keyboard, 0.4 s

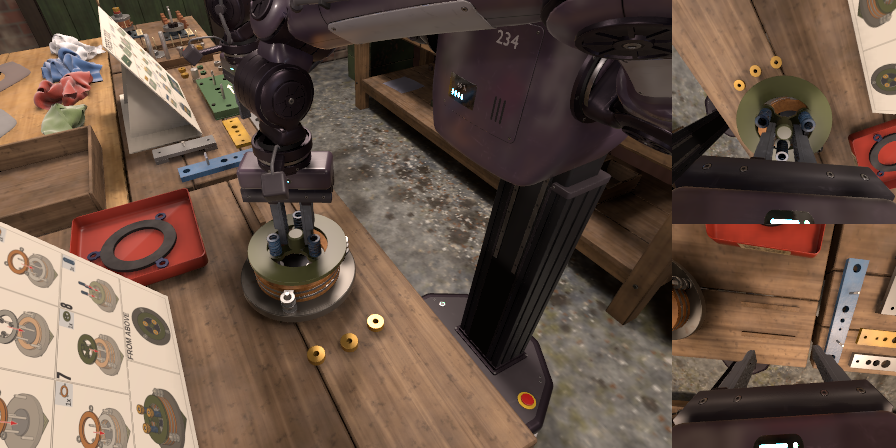R -176 366 729, 0 100 0, -60 1 80, 80. L -73 379 408, 0 100 -1, -100 0 7, 23. Base. Camera 537, -3 66 75, 100 5 0

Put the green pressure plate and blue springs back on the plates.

L> a12 f2 w41 x23
